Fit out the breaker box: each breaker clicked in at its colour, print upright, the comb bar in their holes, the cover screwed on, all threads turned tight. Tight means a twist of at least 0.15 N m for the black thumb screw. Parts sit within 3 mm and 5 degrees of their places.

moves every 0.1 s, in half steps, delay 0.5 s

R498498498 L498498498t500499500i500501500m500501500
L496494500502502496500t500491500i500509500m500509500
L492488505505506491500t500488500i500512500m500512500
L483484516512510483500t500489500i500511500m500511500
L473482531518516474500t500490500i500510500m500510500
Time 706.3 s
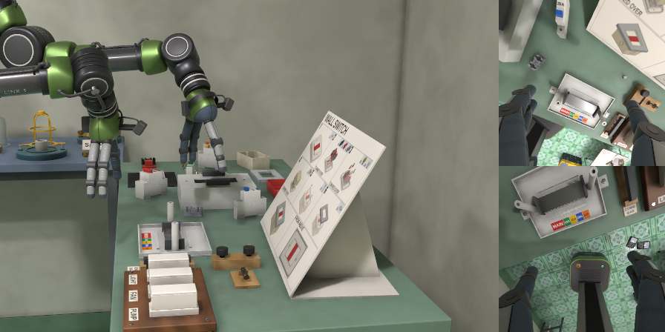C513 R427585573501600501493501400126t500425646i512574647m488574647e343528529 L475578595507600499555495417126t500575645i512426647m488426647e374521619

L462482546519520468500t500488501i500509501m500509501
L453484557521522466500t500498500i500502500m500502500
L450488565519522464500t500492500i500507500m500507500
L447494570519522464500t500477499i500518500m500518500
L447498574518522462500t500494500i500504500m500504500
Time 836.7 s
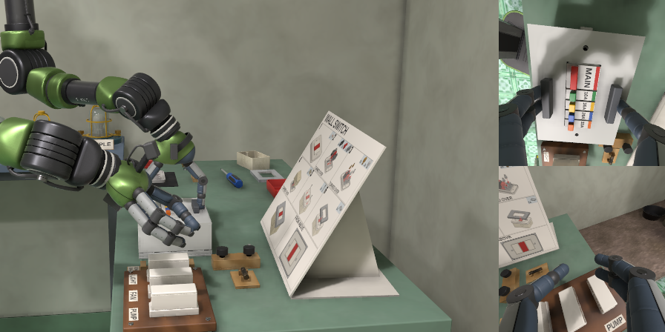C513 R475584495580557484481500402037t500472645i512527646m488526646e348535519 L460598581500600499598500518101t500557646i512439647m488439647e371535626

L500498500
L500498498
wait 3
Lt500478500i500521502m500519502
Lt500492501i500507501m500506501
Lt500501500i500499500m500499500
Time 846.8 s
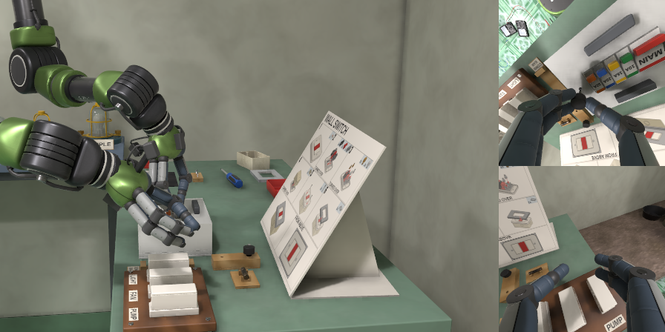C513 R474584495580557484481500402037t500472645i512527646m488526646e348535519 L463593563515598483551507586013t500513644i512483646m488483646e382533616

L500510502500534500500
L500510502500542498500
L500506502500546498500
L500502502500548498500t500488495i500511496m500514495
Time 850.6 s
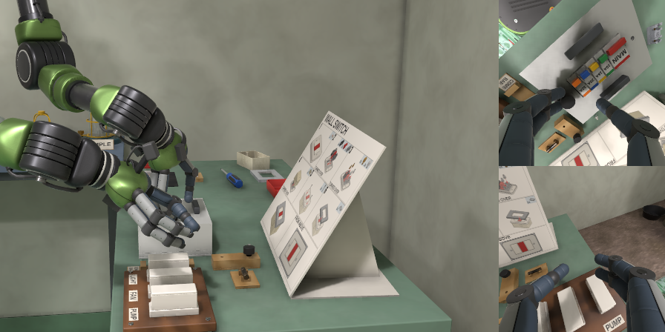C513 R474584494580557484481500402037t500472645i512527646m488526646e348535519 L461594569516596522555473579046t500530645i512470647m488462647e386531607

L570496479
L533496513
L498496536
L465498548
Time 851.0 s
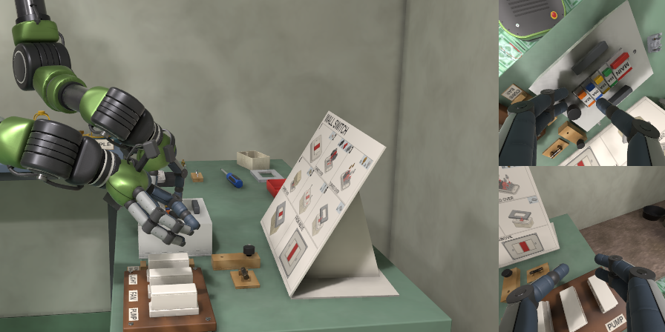C513 R474584495580557484481500402037t500472645i512527646m488526646e348535519 L461595563516596522555473579041t500530645i512472647m488472647e389528602

L447500554
L436504563i500507499
L439502556i500511499
L446506525i500506499m500508500
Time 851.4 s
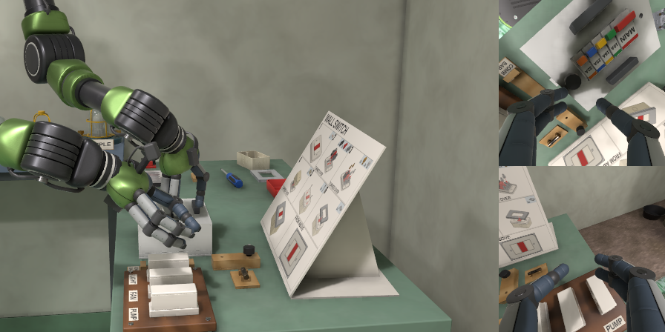C513 R475584494580557484481500402037t500472645i512527646m488526646e348535519 L470594562515596522555473579042t500530645i512470647m488471647e395526598

L472502477i500501500m500511499
L518498438m500504499
L559498426m500501500
L577498448i500499500m500499500
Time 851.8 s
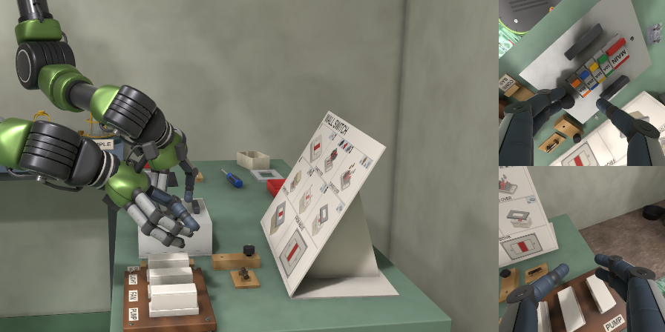C513 R474584494580557484481500402037t500472645i512527646m488526646e348535519 L461594569516596522555473579046t500530645i512470647m488462647e386531607

L570498479
L533498513
L497496534
L465498548
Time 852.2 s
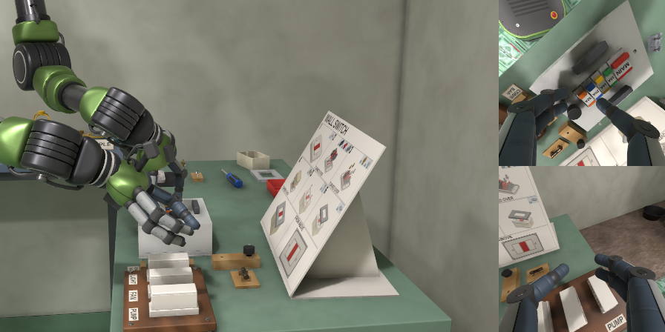C513 R474584495580557484481500402037t500472645i512527646m488526646e348535519 L462595563516596522555473579040t500530645i512472647m488472646e390528602

L447498554
L436502563i500507499
L439502556i500510499
L448506525m500508499
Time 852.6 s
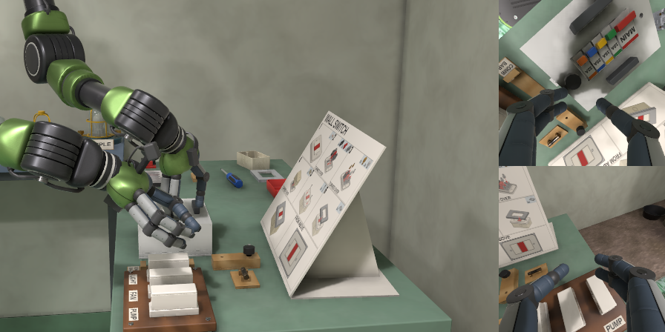C513 R475584494580557484481500402037t500472645i512527646m488526646e348535519 L470595562515596522555473579042t500530645i512470647m488471646e395526598

L466502481i500501500m500511499
L482498462m500504500
Lm500501500
Li500499500m500499500
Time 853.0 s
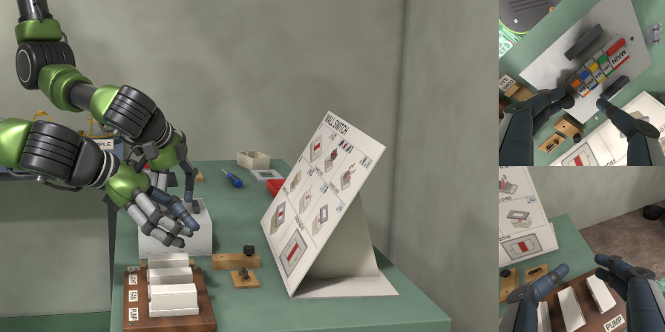C513 R474584494580557484481500402037t500472645i512527646m488526646e348535519 L461594569516596522555473579046t500530645i512470647m488462647e386531607

hold
hold
hold
hold
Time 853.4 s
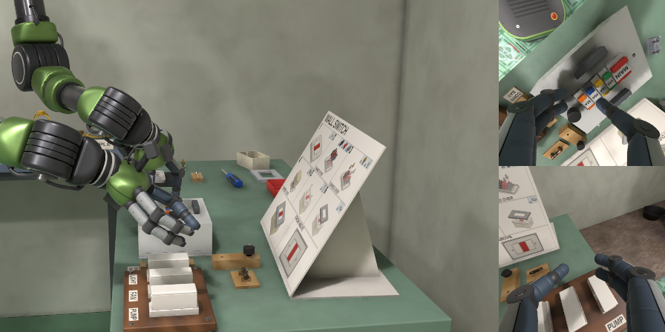C513 R475584495580557484481500402037t500472645i512527646m488526646e348535519 L457594566516596522555473579040t500530645i512472646m488472646e386530606

hold
L500500502
hold
L498500502
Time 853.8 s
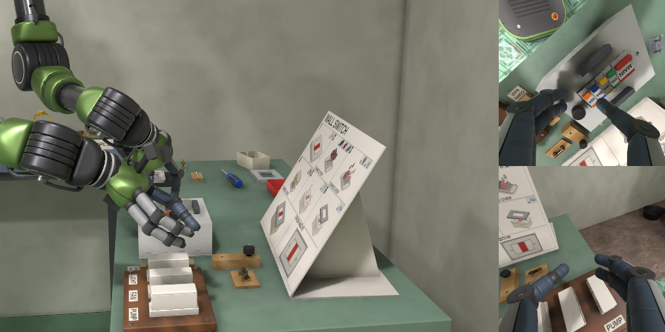C513 R474584494580557484481500402037t500472645i512527646m488526646e348535519 L457594565516596522555473579041t500530645i512471646m488471646e386530606

hold
hold
L534500477500500498500
L568500455
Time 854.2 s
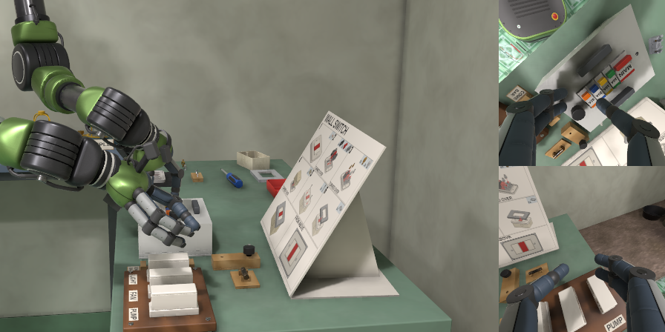C513 R475584495580557484481500402037t500472645i512527646m488526646e348535519 L457595566516596522555473579041t500530645i512471646m488471646e386530606

L584498459
L573498483
L535498513
L499498532500500498500
L465498548
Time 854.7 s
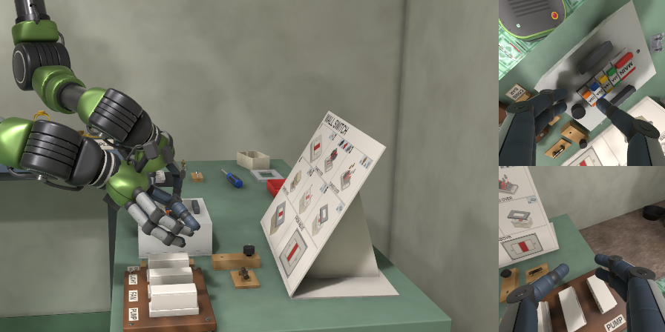C513 R474584495580557484481500402037t500472645i512527646m488526646e348535519 L461595563516596522555472579041t500530645i512471646m488471646e389528602

L447498554
L434502563i500506499
L437504558i500511499
L446506525m500507500
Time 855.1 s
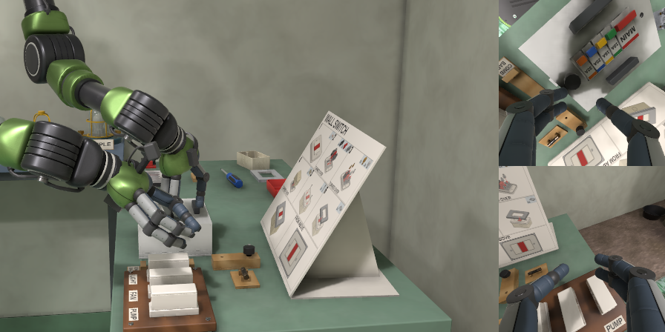C513 R475584494580557484481500402037t500472645i512527646m488526646e348535519 L470595562516596522555472579042t500530645i512470647m488471646e395526598

L472502479i500502500m500511499
L518498438i500499501m500505500
L559498426i500499500m500501500
L577498448i500499500
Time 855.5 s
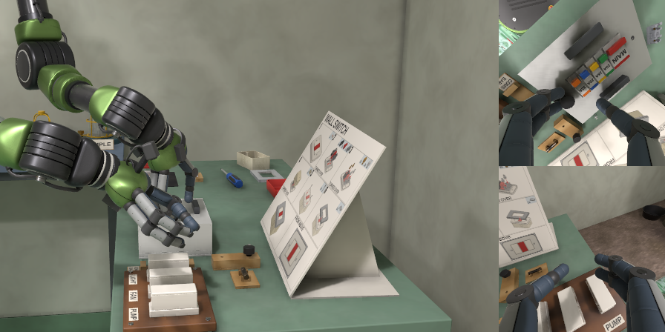C513 R474584494580557484481500402037t500472645i512527646m488526646e348535519 L461594569517596522555472579046t500530645i512470646m488462647e386531607

L570498479
L533498513
L497496534
L465498548
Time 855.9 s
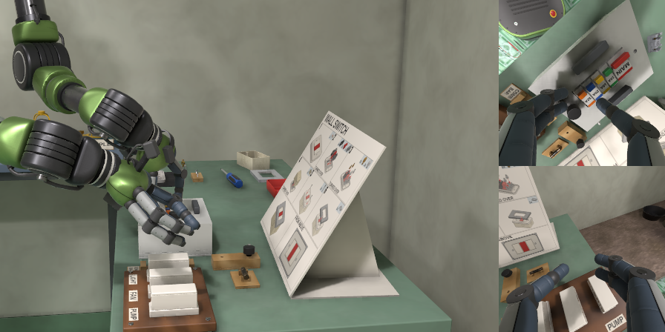C513 R474584495580557484481500402037t500472645i512527646m488526646e348535519 L462595563517596523555472579041t500530645i512471647m488472647e389528602

L447498554
L436504563i500507499
L439502556i500511499
L446506525
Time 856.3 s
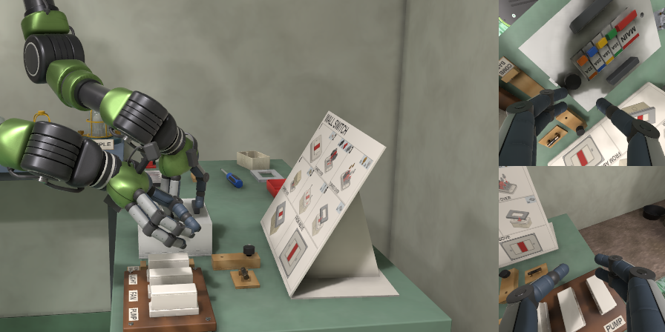C513 R475584494580557484481500402037t500472645i512527646m488526646e348535519 L470595562517596523555472579041t500530645i512470647m488472647e395526598

L472502479i500501500m500511499
L518500438m500505499
L559498426m500501500
L577498448
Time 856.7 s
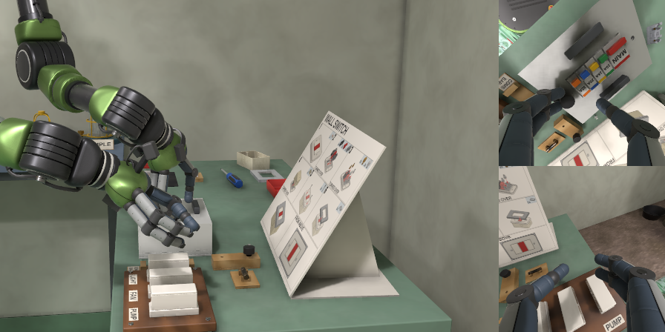C513 R474584494580557484481500402037t500472645i512527646m488526646e348535519 L461594569517596522555472579046t500530645i512470646m488462647e386531607

L570496479
L533498513
L497496534
L465498548
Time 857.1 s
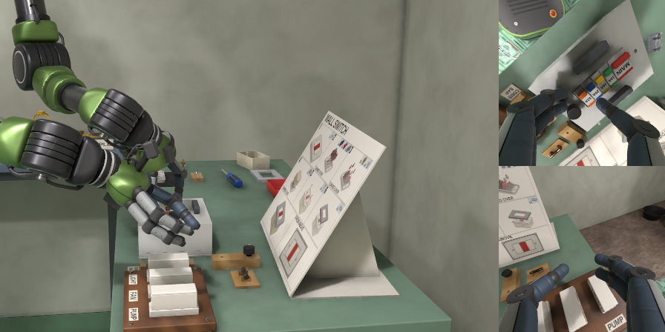C513 R474584495580557484481500402037t500472645i512527646m488526646e348535519 L462595563517596523555472579040t500530645i512472646m488472646e389528602

L447498554
L436504563
L439502558i500510499
L446506525
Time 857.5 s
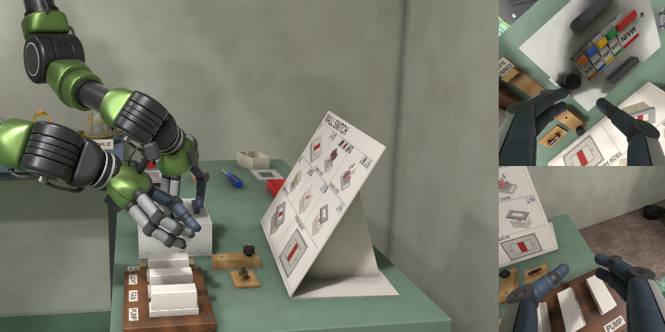C513 R475584494580557484481500402037t500472645i512527646m488526646e348535519 L470595562516596523555472579041t500530645i512471646m488471647e395526598

L472502479i500502500m500511499
L518500438i500499500m500505499
L559498426m500501500
L577498448i500499500
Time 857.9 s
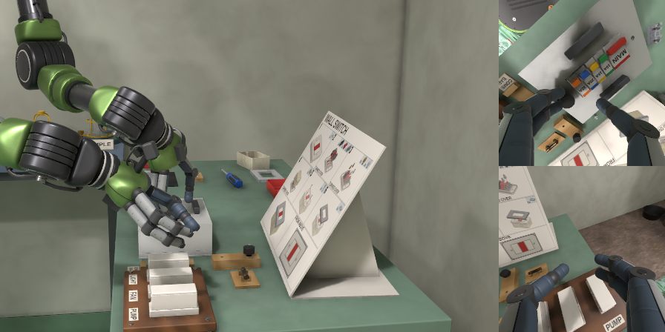C513 R474584494580557484481500402037t500472645i512527646m488526646e348535519 L461594569517596522555472579046t500530645i512470646m488462647e386531607

L568498479
L533498513
L497496534
L467498548
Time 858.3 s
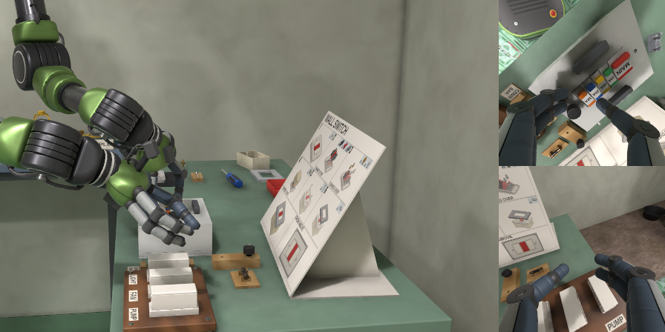C513 R474584495580557484481500402037t500472645i512527646m488526646e348535519 L462595563517596523555472579041t500530645i512471646m488472646e389528602

L447498552
L436502563i500507500
L437502556i500511500
L446506525
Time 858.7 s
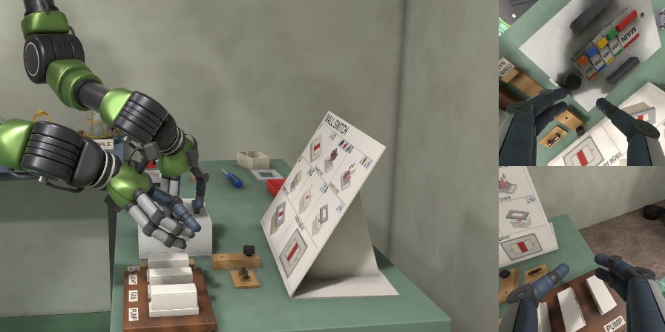C513 R475584494580557484481500402037t500472645i512527646m488526646e348535519 L470595562516596523555472579042t500530645i512470646m488471647e395526598

L466502481i500501500m500511499
L482498464m500504500
L491498471m500501500
hold
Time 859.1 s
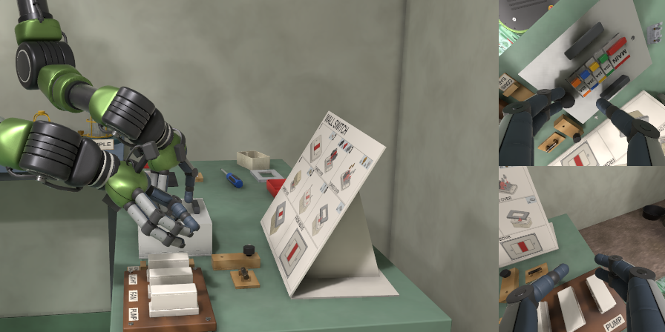C513 R474584494580557484481500402037t500472645i512527646m488526646e348535519 L461594569517596522555472579046t500530645i512470647m488462647e386531607

hold
hold
hold
L534498477
